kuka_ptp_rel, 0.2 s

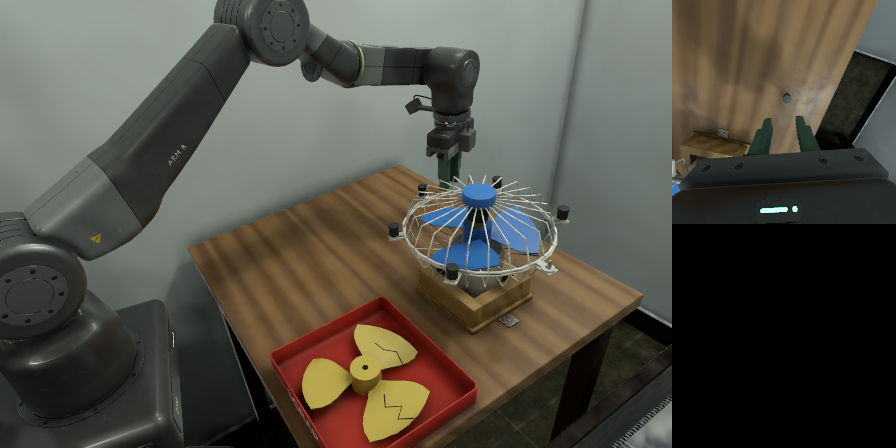R joints -21 70 35 0 76 -101, 756 199 103, -1 -1 -100, 84 54 -1, 33. Torso joints 450. Camera 308 -524 571, 22 81 -55, 94 -33 -11

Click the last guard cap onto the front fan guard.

PTP_REL {A1 -0.88, A2 2.90, A3 0.39, A4 -0.03, A5 -3.48, A6 -5.43}
